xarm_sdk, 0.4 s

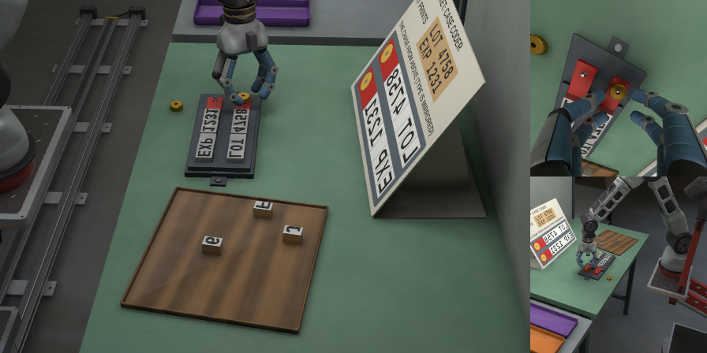R 747 222 52, 7 -12 -99, 87 49 0, 35, tips 18 -25 147, 18 25 146, -18 25 146, -18 -25 147. Camera 857 -1201 927, -4 80 -60, 100 5 -1
arm.set_servo_cartesian([747.1, 222.0, 52.0, 179.7, 7.8, 119.3])
arm.set_gripper_position(233)
arm.move_thumb(18.4, -25.4, 146.8)
arm.move_index(18.4, 25.2, 146.4)
arm.move_middle(-18.4, 25.0, 146.5)
arm.move_ring(-18.4, -25.0, 146.6)

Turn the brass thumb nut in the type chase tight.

arm.set_servo_cartesian([755.1, 233.4, 51.9, 179.8, 8.2, 170.7])
arm.set_gripper_position(239)
arm.move_thumb(18.7, -25.7, 146.9)
arm.move_index(18.4, 25.3, 146.7)
arm.move_middle(-18.4, 24.5, 146.4)
arm.move_ring(-18.4, -24.5, 146.5)
